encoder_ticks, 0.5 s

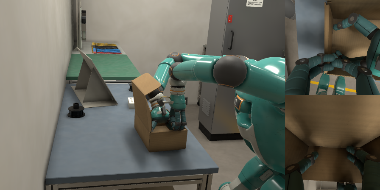R joints 112 49 -91 94 -46 35 24, 491 88 30, -14 75 -65, -96 -26 -10, 72, tips 0 -45 145, 12 43 146, -12 46 146. L joints 132 55 -96 109 -73 80 -1, 454 90 83, -3 9 -100, 20 -98 -9, 0, tips 0 7 129, 12 -3 129, -12 -3 129. Torso joints 371. Base. Camera 697 1136 566, -9 -95 -31, -100 8 5
3318,2602,1010,3116,1521,2447,2322,72,0,-45,145,12,43,146,-12,46,146,3555,2678,961,3291,1216,2962,2040,0,0,7,129,12,-3,129,-12,-3,129,371,0,0,2048

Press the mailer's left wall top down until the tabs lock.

3312,2596,996,3123,1502,2418,2324,75,0,-45,145,12,47,148,-12,45,147,3561,2696,968,3296,1224,2970,2031,0,0,6,128,12,-3,130,-12,-3,130,371,0,0,2048
